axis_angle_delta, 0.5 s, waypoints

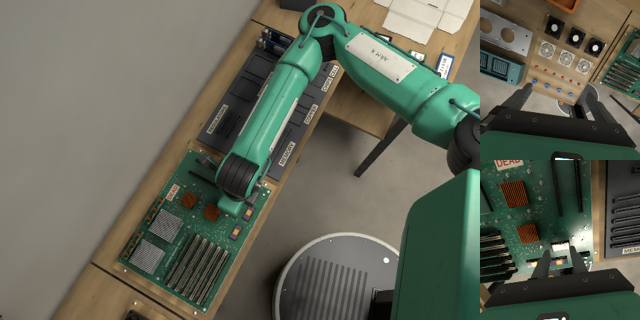R 471 -134 32, 0 0 -100, -22 -98 0, 39. L 511 334 224, 0 0 -100, 0 -100 0, 110. Base. Camera 399 97 981, 10 -33 -94, -96 -27 0

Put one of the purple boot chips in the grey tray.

right position: -0.1 -0.2 -0.5
left position: 0.0 0.0 0.0; rotation: 0.58 -0.82 -0.06 0.1
base: 0.0 0.0 0.0
